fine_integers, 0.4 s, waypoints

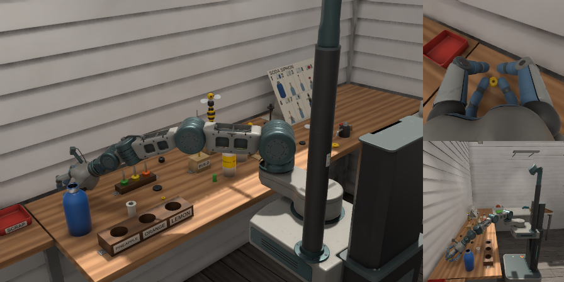R 788 502 68, 68 46 -58, 6 -82 -58, 33, tips 0 -25 156, 22 0 155, 0 26 156, -26 0 157. Base. Camera -640 900 859, 73 -54 -41, -61 -80 -3
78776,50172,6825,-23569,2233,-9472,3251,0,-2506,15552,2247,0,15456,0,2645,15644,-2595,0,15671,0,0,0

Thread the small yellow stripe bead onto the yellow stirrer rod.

78744,50318,6905,-23554,2236,-9478,1799,0,-2468,15536,2212,0,15441,0,2157,15459,-2039,0,15464,4,0,-1
